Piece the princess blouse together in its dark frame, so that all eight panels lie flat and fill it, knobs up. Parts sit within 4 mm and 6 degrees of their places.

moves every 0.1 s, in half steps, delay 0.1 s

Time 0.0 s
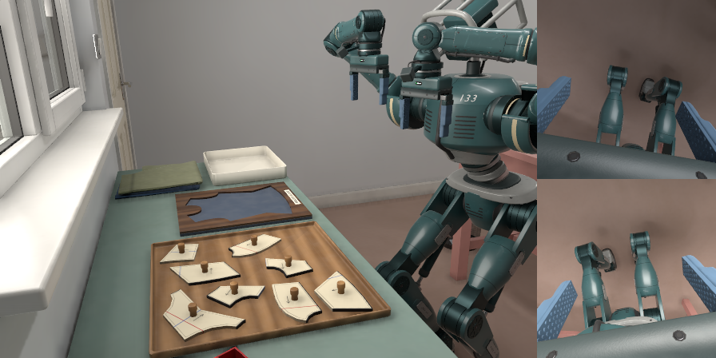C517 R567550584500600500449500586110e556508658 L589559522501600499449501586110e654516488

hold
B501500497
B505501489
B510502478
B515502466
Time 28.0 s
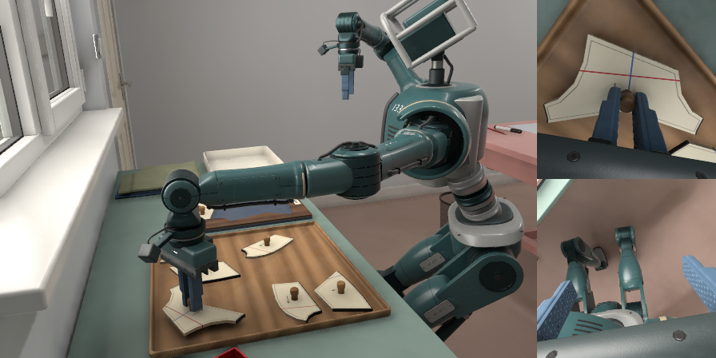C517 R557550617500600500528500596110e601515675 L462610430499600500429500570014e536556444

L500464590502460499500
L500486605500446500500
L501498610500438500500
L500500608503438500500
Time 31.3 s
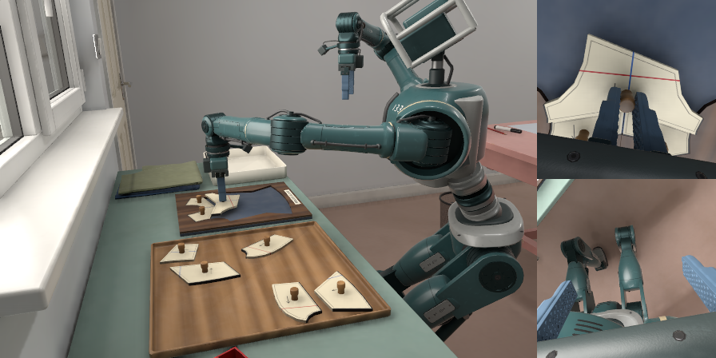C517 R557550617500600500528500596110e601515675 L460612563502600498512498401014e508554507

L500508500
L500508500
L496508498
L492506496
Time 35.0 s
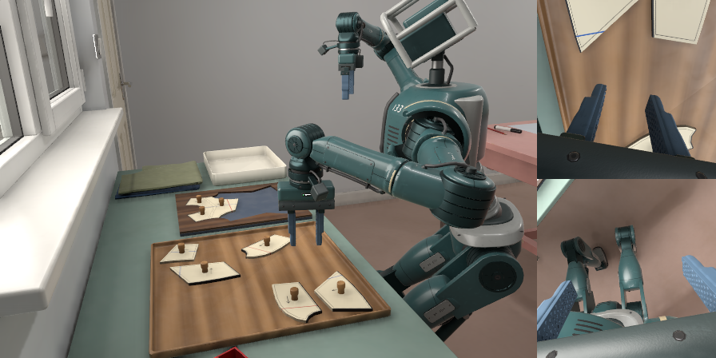C517 R557550617500600500528500596110e601515675 L518604464499600500400499507042e581566426

L554506408499546498500e598494501
L549506414499540498500e591476504
L537514431499528498500e569482506
L523524458498514501500
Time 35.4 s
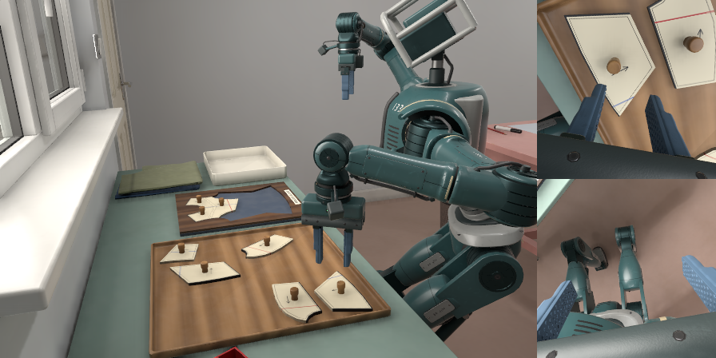C517 R557550617500600500528500596110e601515675 L529605446500600500406500535042e600564427

L511524478498506501500
hold
hold
hold
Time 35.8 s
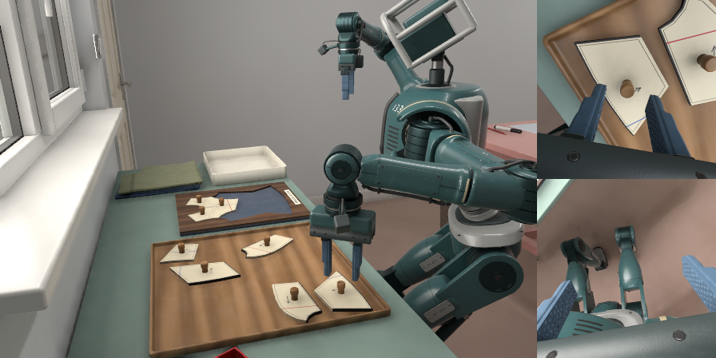C517 R557550617500600500528500596110e601515675 L530608444500600500407500537042e603564428

L500502500
L500504500
L500518500
L500532500
L500534500
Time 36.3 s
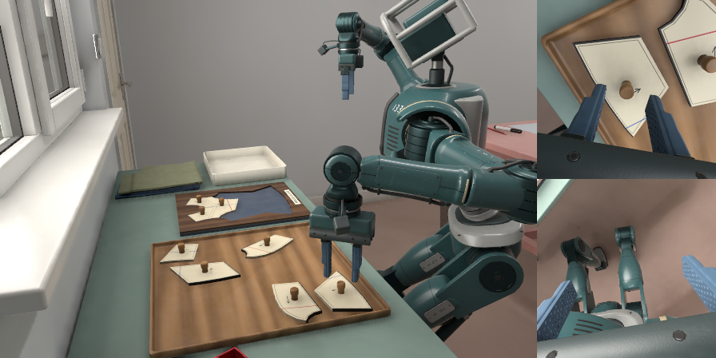C517 R557550617500600500528500596110e601515675 L530611444500600500407500537042e603564428

L500528500
hold
L500506500
hold
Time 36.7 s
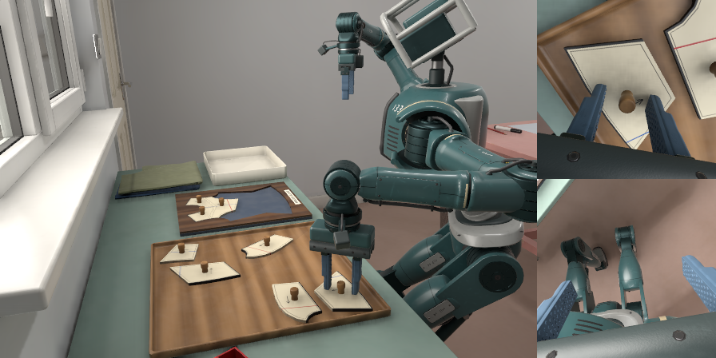C517 R557550617500600500528500596110e601515675 L530616444500600500407500537042e603563428

L500500500500500500460
L500498500500500500460
L500498500500500500461
hold
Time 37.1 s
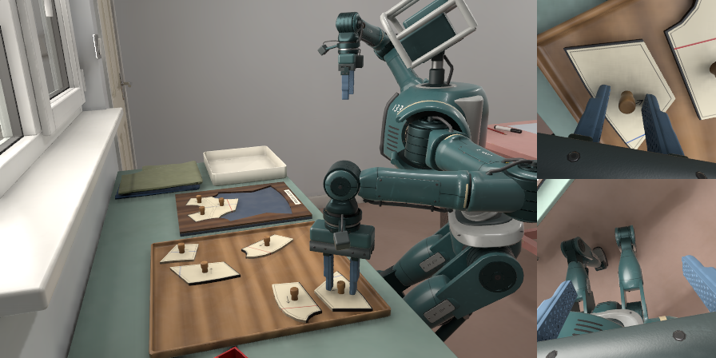C517 R557550617500600500528500596110e601515675 L530616444500600500407500537026e603563428

hold
hold
hold
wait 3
L500478500
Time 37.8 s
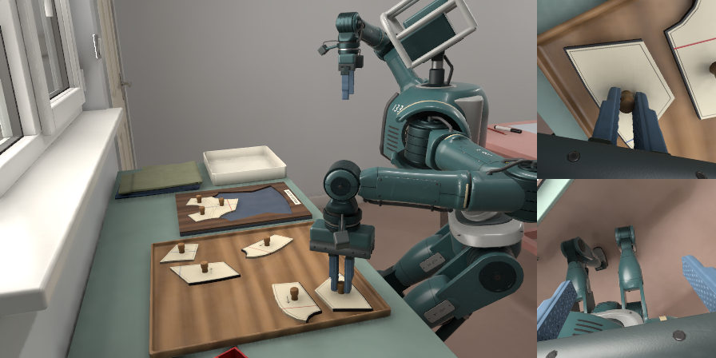C517 R557550617500600500528500596110e601515675 L530616444500600500407500537014e603563428

L497456505e489506499
L485446530502502499500
L471446559
L460464581500504500500
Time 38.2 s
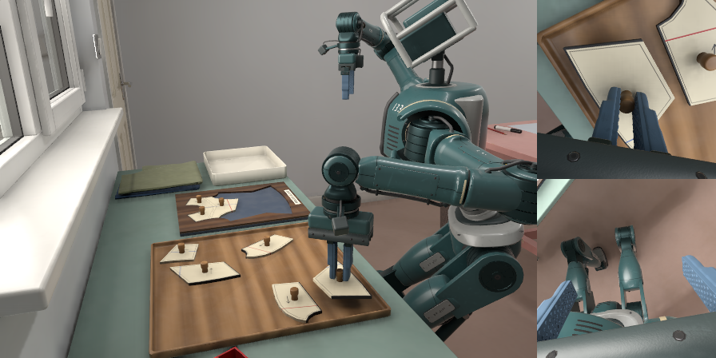C517 R557550617500600500528500596110e601515675 L528607448500600500407500538014e597563427

L455486590500504500500
L453498595500504500500
L451500596500504500500
L454500596500504500500
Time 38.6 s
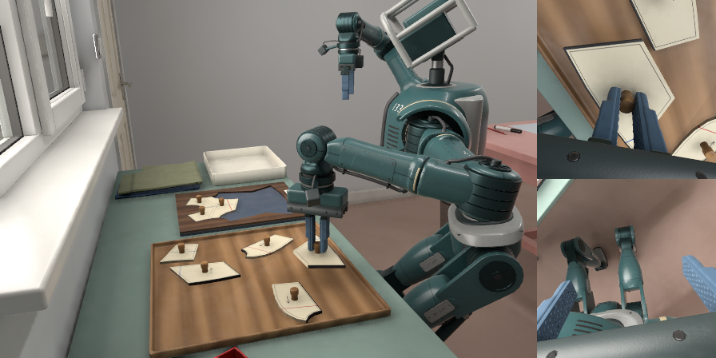C517 R557550617500600500528500596110e601515675 L518603467500600499409500540014e576560426

L460500597501504502500
L467502599501506502500
L473500604
L479500604500504500500
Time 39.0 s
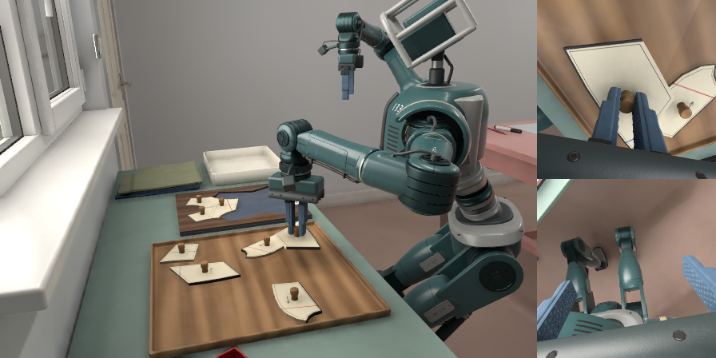C517 R557550617500600500528500596110e601515675 L509604487500600499410500544014e554559432

L486500604502504499500e412490550
L487500605503506500500e414484559
L487498605501506502500e416490565
L487500605e420490572
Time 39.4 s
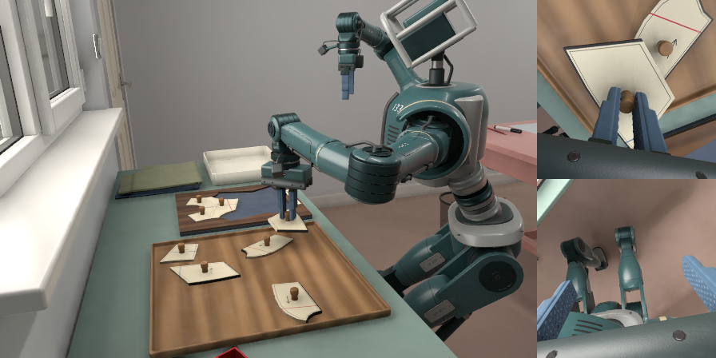C517 R557550617500600500528500596110e601515675 L505604510499600500412500547014e535557445

L489500604500504500500e424492582
L489500604501506502500e433494585
L489500607e439494590
L487500605501504502500
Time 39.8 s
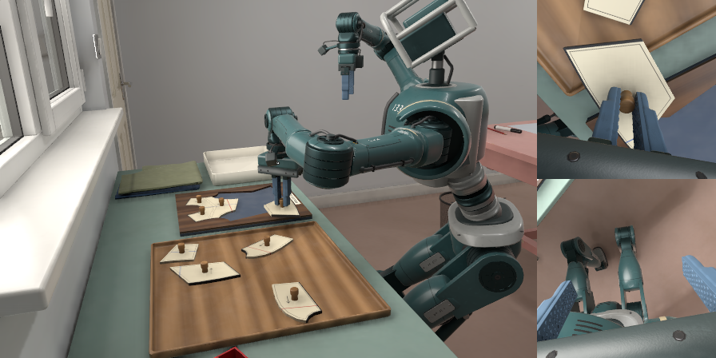C517 R557550617500600500528500596110e601515675 L502604532499600499413499550014e519555463

L488502603500504500500
L488510597500504500500
L490520583
L493532549
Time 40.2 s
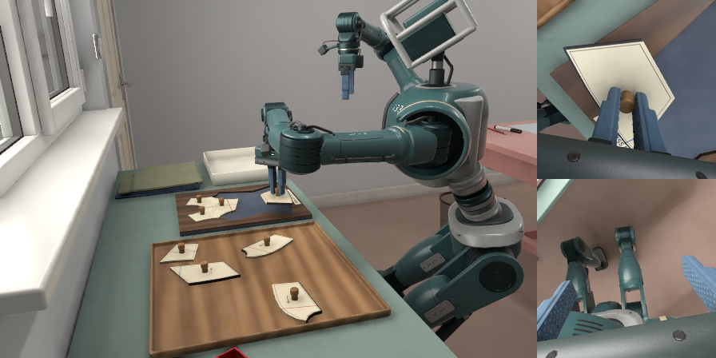C517 R557550617500600500528500596110e601515675 L499605554499600499415500552014e511555482

L498536520
L500524503
hold
hold
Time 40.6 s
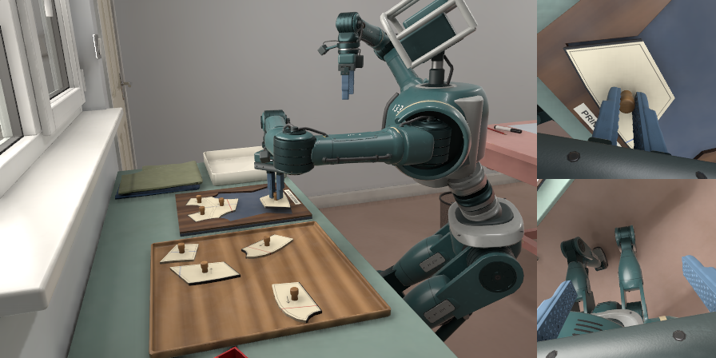C517 R557550617500600500528500596110e601515675 L499611558499600499415499552014e510558484

hold
L500506500
L501512502
L501512502
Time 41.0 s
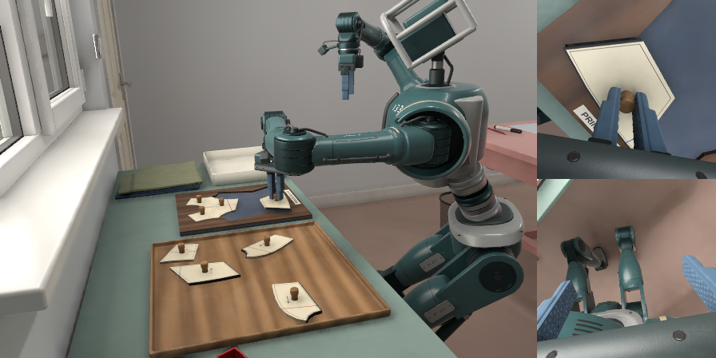C517 R557550617500600500528500596110e601515675 L499612558499600499415499552014e510558485

L500510500
L500508500
L500508500
L503506497
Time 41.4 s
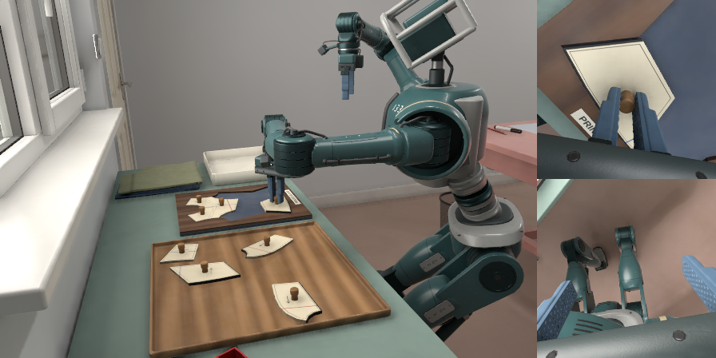C517 R557550617500600500528500596110e601515675 L499614558499600499415499552014e510559485

L505506493
L503504495
L500504497
L500504497
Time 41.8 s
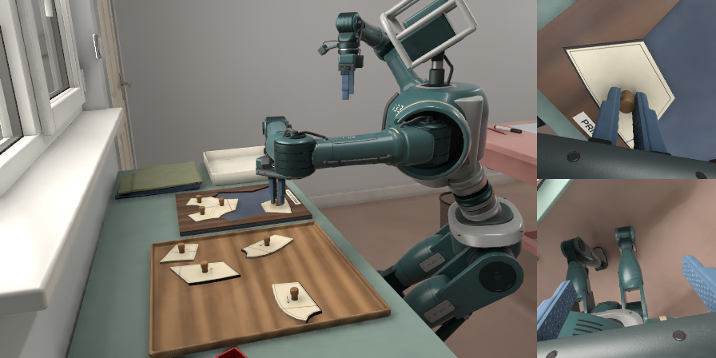C517 R557550617500600500528500596110e601515675 L499615558499600500415499552015e510560484

hold
hold
L500500500500500500500
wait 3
L500500500500500500512
hold
hold
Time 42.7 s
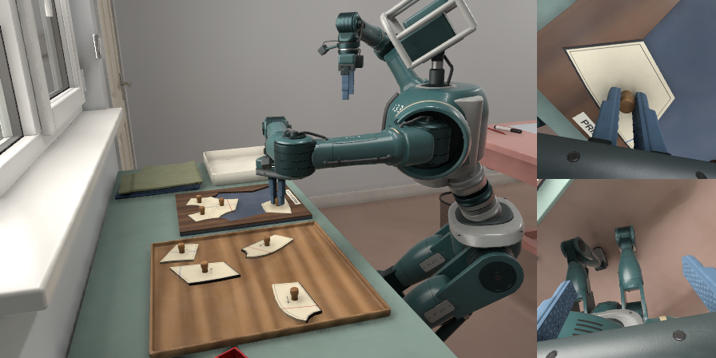C517 R557550617500600500528500596110e601515675 L499615558499600500415499552021e510560484

hold
L500492500500500500516
L500474497
L496454488498498501500
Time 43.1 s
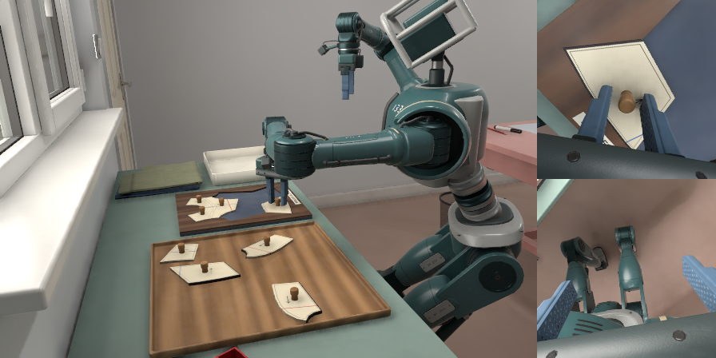C517 R557550617500600500528500596110e601515675 L499614558499600500415499552035e510559484

L485440466500492500500
L474444442500488500500
L463468419500486500500
L457492409499484498500
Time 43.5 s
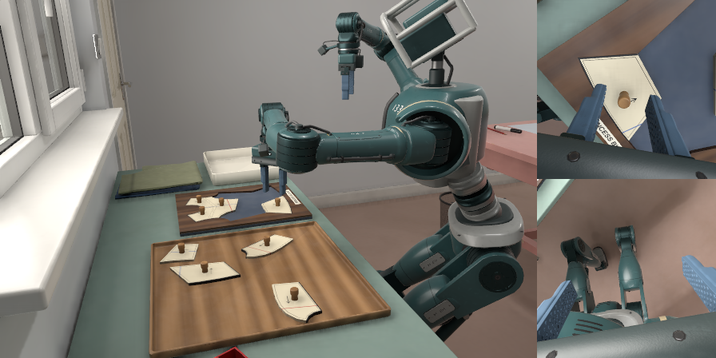C517 R557550617500600500528500596110e601515675 L496602548498600499412499547042e514555474

L456502404499484498500
L455502403500484500500
L455502403500484500500
L456504404500484500500
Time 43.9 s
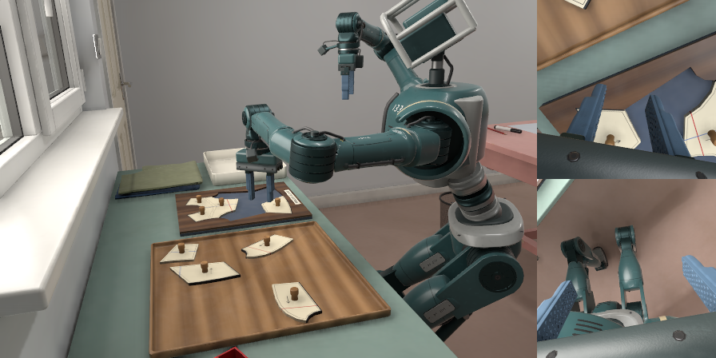C517 R557550617500600500528500596110e601515675 L487602528499600499407499536042e521556460

L456504404500484500500e537496450
L456502404500484500500e533498458
L456500404500484500500e531504462
L457504406500484500500e524502473
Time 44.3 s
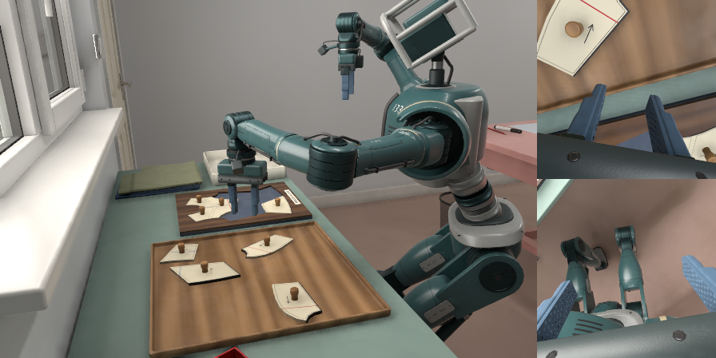C517 R557550617500600500528500596110e601515675 L479603510500600500403500526042e527556453

L456504404498484501500
L456502404498484501500
L455500403500484500500
L459504407500484500500
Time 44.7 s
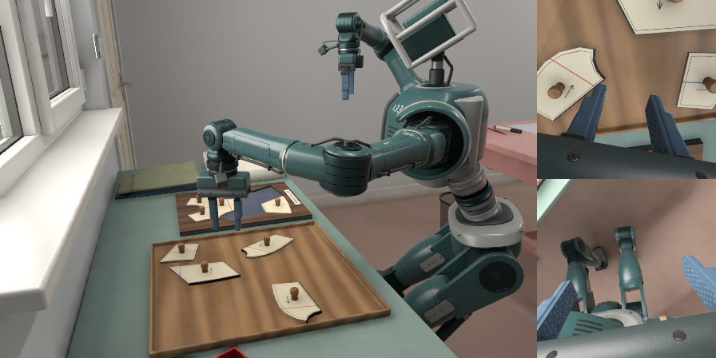C517 R557550617500600500528500596110e601515675 L469603487500600500401500513042e532557447

L461508413500486500500
L467514427498488501500
L479524455
L491526479
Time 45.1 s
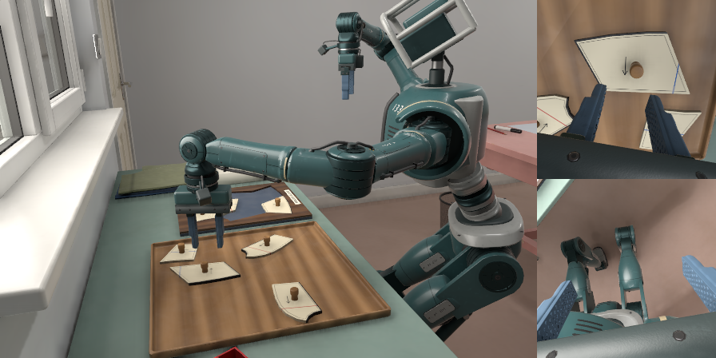C517 R557550617500600500528500596110e601515675 L462606469500600500400500503042e533558447

L497514493500500500500
hold
hold
hold
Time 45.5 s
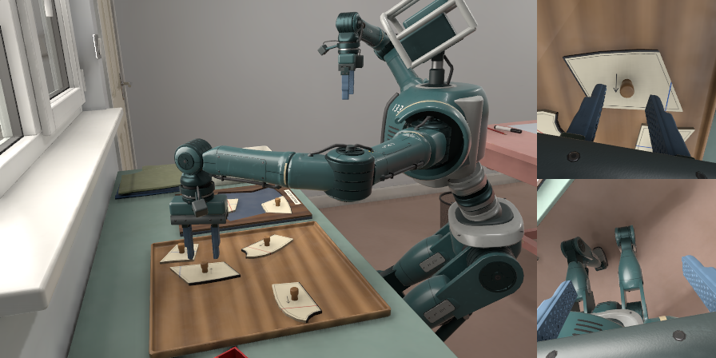C517 R557550617500600500528500596110e601515675 L461608468500600500400500503042e533559447

hold
L500518500
L499534498
L500536497
L499526498
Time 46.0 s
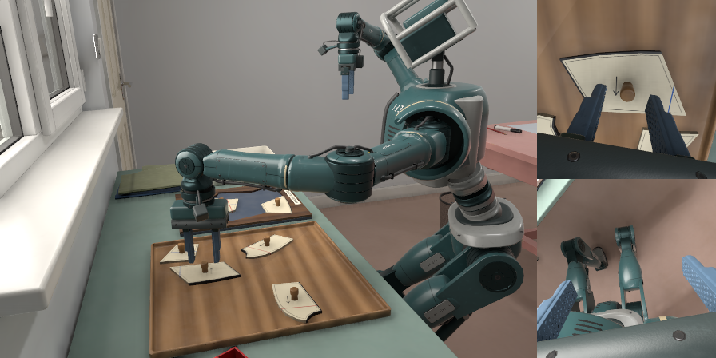C517 R557550617500600500528500596110e601515675 L461613468500600500400500503042e533560446

L500514500
hold
hold
L500500500500500500460
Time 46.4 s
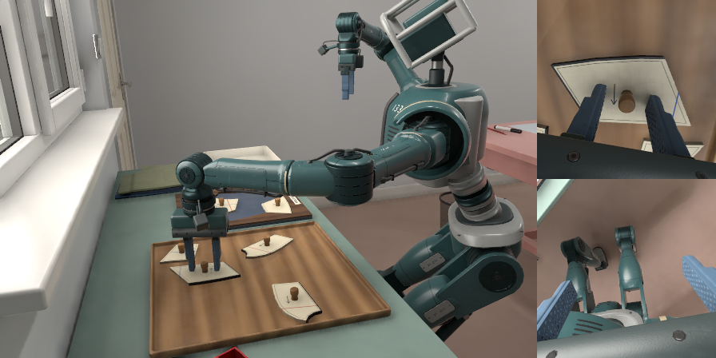C517 R557550617500600500528500596110e601515675 L461616468500600500400500503042e533561446

L500500500500500500460
L500500500500500500460
L500500500500500500467
hold
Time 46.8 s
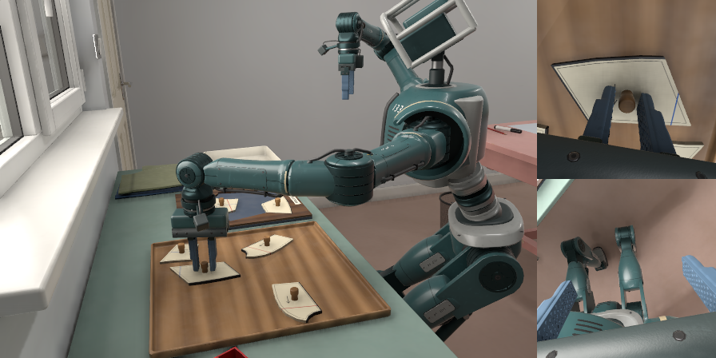C517 R557550617500600500528500596110e601515675 L461616468500600500400500503016e533561446

hold
hold
hold
L500478500
L502456506500498500500
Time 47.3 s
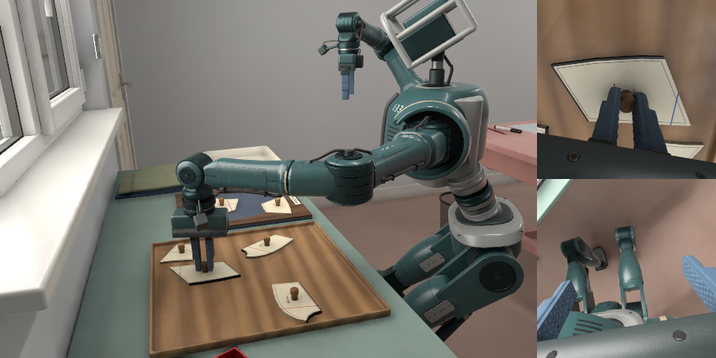C517 R557550617500600500528500596110e601515675 L461615468500600500400500503015e533560446

L509442534500490500500
L517448563500482500500
L523466586500470500500
L528488598500460500500e483492517
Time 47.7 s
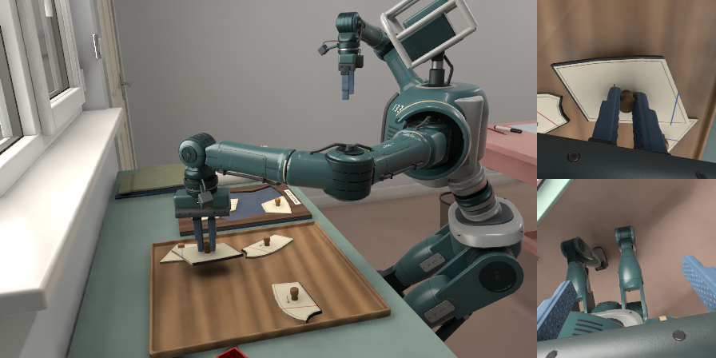C517 R557550617500600500528500596110e601515675 L463604477499600500400499493015e531558448

L529498605500454500500e481492521
L529500605502454499500e479494525
L529502603502454499500e474496531
L529500600500454500500
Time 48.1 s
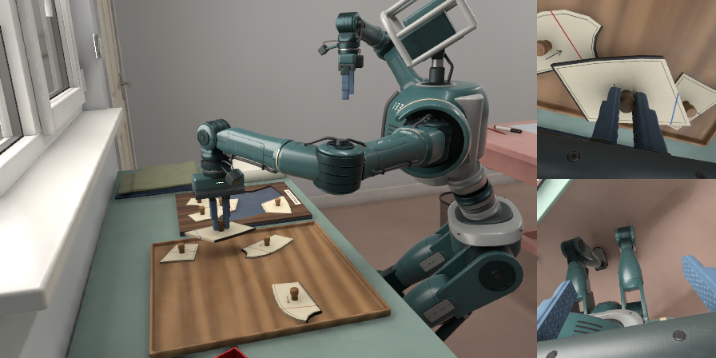C517 R557550617500600500528500596110e601515675 L469604499499600500408499462015e526557453

L530498601500452500500
L529498603503452500500
L529500603502454499500
L529500603500454500500
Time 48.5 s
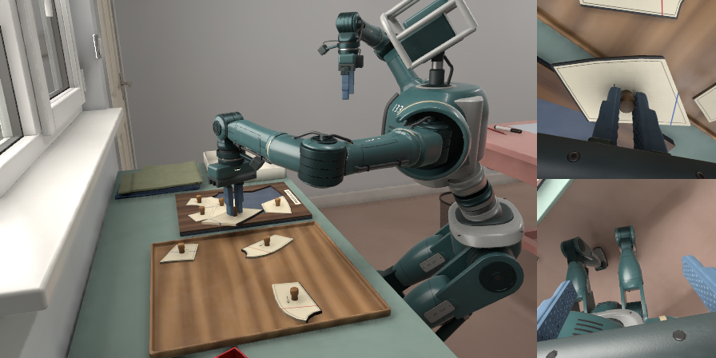C517 R557550617500600500528500596110e601515675 L475604520499600500426499433015e519556463

L530500604500454500500
L530500604500454500500
L529500600500454500500
L529500603500452500500e476490578
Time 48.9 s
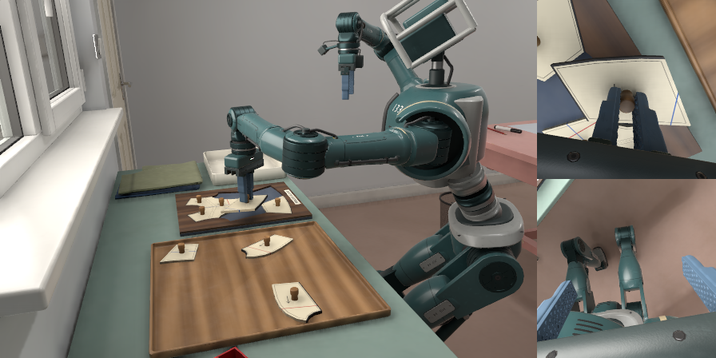C517 R557550617500600500528500596110e601515675 L480604540499600499448498414015e514556474

L529500603500452500500e480488583
L529500603500454500500
L530500601500454500500
L529502600500456500500
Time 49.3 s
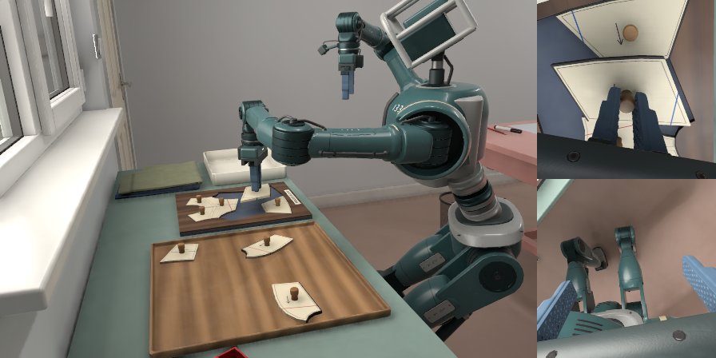C517 R557550617500600500528500596110e601515675 L486604565500600498485498401015e508554497

L527510591500466500500
L523522579501478502500
L513534548501490502500
L505538519
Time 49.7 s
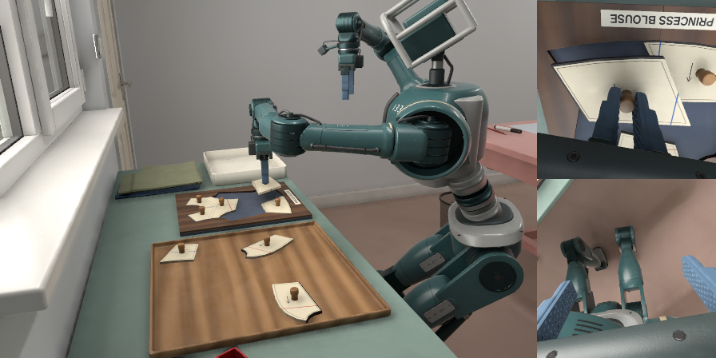C517 R557550617500600500528500596110e601515675 L491607583499600497507498400015e508555512

L500526503
hold
hold
L499502498
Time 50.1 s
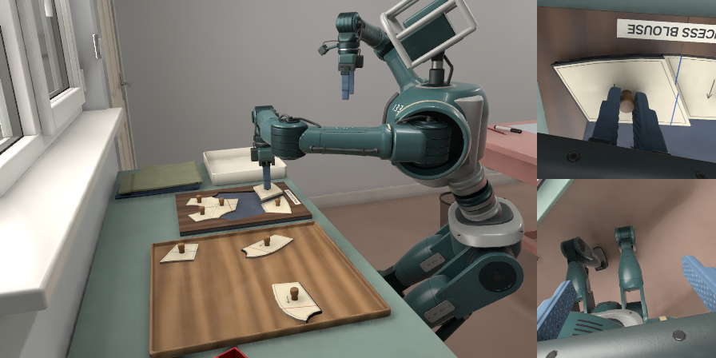C517 R557550617500600500528500596110e601515675 L491611584499600498507498400015e508557512

L496506498
L496510498
L499510498
L500508500
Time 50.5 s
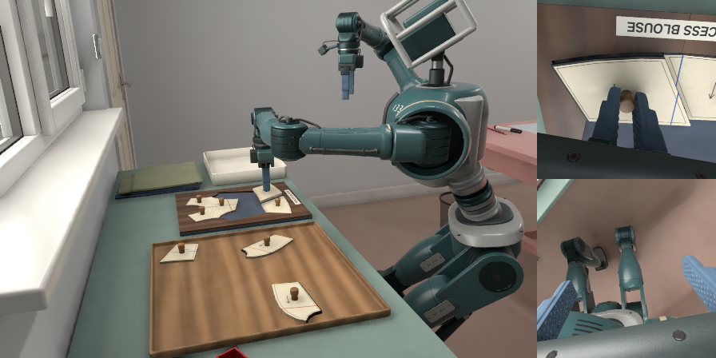C517 R557550617500600500528500596110e601515675 L491613584499600498507498400015e508558512

L500508500
L502506499
L504504499
L503504500
